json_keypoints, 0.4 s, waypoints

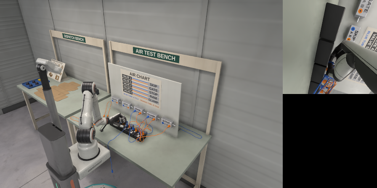R 556 62 903, 43 -82 -38, 90 44 7, 0, tips 21 53 154, 27 80 157, 9 64 89, -14 62 79, -32 60 72. Base. Camera -538 -1063 2063, 67 58 -46, 64 -77 -2
{"arm": {"points": [504.4, 160.5, 949.1, 546.6, 57.7, 902.8, 564.5, 66.4, 904.1], "thumb": [20.6, 53.0, 153.6], "index": [26.6, 80.2, 156.8], "middle": [9.2, 63.9, 88.9], "ring": [-14.2, 61.8, 79.0], "little": [-31.8, 59.8, 71.7]}, "base": [0.0, 0.0, 0.000]}

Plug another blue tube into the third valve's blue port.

{"arm": {"points": [503.8, 159.9, 946.4, 544.4, 55.8, 901.1, 564.2, 65.5, 902.1], "thumb": [24.1, 43.7, 153.7], "index": [25.0, 89.1, 155.9], "middle": [9.2, 59.6, 101.6], "ring": [-14.2, 59.5, 87.4], "little": [-30.7, 56.5, 82.1]}, "base": [0.0, -0.1, 0.000]}
